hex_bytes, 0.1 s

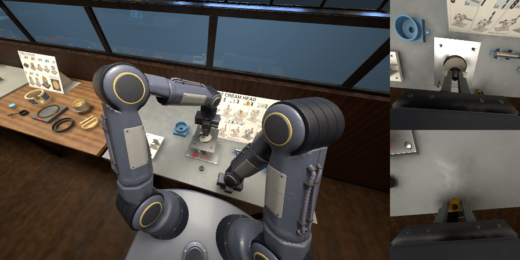R 159 717 175, 0 100 0, 96 0 -28, 32. L 58 547 408, 0 100 -1, 96 0 -27, 13. Base. Camera 743, 0 79 61, 100 0 0

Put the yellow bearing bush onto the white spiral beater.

800800800800800800DDE8027FF899800800800F1B800800800
